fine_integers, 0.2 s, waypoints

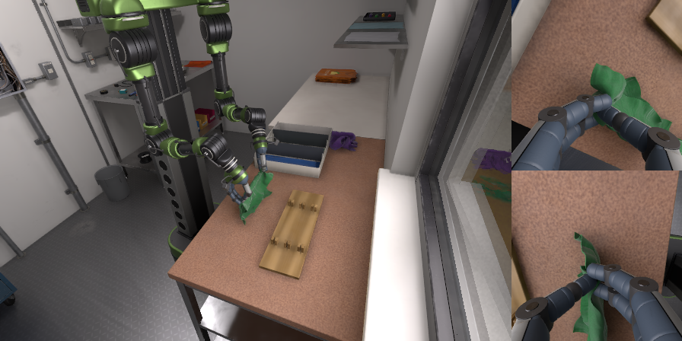R 478 -227 95, 2 0 -100, -98 -21 -2, 0, tips 0 -9 143, 12 -2 145, -12 1 145. L 443 1 91, 12 -8 -99, 65 -74 13, 0, tips 0 9 142, 12 7 142, -12 -1 146. Base. Camera 996 -829 768, -48 67 -57, 84 54 -6
47769,-22725,9516,-24290,19691,-274,0,0,-905,14302,1151,-163,14488,-1151,83,14524,44280,87,9066,28305,10721,1244,0,0,917,14176,1151,679,14208,-1152,-123,14566,0,0,0

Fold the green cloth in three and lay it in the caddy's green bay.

44034,-23404,6152,-24398,19766,58,0,0,1808,12623,1152,-2305,13110,-1151,-2110,13148,40305,-627,5910,28457,10301,1213,0,0,-1412,12730,1152,2194,13144,-1151,2157,13188,-11,-6,-1
